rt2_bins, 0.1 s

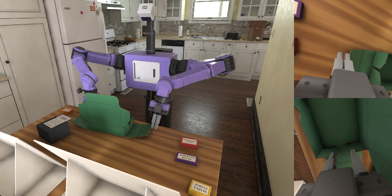R 512 -151 67, 4 1 -100, 99 13 4, 41. L 494 219 75, 36 -10 -93, 13 -98 16, 7. Base. Camera 1225 524 582, -83 -39 -41, -42 91 -1

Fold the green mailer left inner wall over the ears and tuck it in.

0 128 128 128 128 128 128 142 128 126 119 124 126 128 231 128 128 128
